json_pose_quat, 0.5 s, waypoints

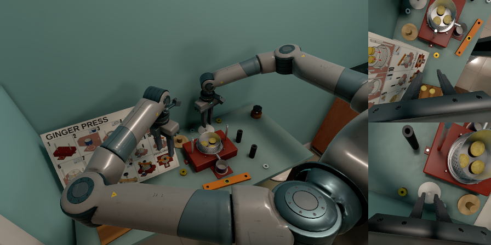R 688 -46 56, -1 0 -100, -5 100 0, 28. L 562 270 183, 0 -1 -100, -94 -35 0, 48. Base. Camera 52 491 841, 62 -39 -68, -56 -83 -4
{"right": {"position": [0.688, -0.046, 0.056], "rotation": [0.003, 0.026, -1.000, 0.002], "gripper": 0.028}, "left": {"position": [0.562, 0.270, 0.183], "rotation": [0.003, 0.822, -0.570, 0.004], "gripper": 0.048}, "base": [0.000, 0.000, 0.000]}

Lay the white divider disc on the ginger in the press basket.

{"right": {"position": [0.689, -0.045, 0.047], "rotation": [0.001, 0.026, -1.000, 0.000]}, "left": {"position": [0.560, 0.422, 0.141], "rotation": [0.000, 0.822, -0.570, 0.002]}}
